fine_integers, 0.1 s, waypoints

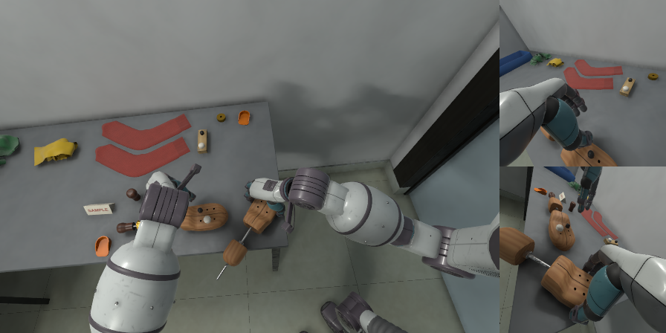R 509 -76 28, 0 0 -100, 97 26 0, 77, tips 21 7 153, 29 104 154, 5 103 154. L 687 99 120, 4 -29 -96, -96 -29 5, 46, tips 22 -26 153, 33 -92 155, 9 -92 154. Base. Camera 282 110 813, 41 -27 -87, -67 -74 -8
50913,-7620,2757,19132,24867,-37,7683,2063,673,15348,2918,10448,15447,525,10344,15425,68669,9884,11970,23506,-17259,2993,4572,2210,-2573,15297,3335,-9202,15454,923,-9167,15428,0,0,0

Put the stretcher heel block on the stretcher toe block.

50994,-7640,2579,19143,24881,9,6272,2308,3843,15064,2982,8575,15288,583,9082,15234,79314,-671,11712,24569,-17398,1989,5189,2110,-2173,15297,3335,-9402,15454,922,-9467,15428,9,49,-8
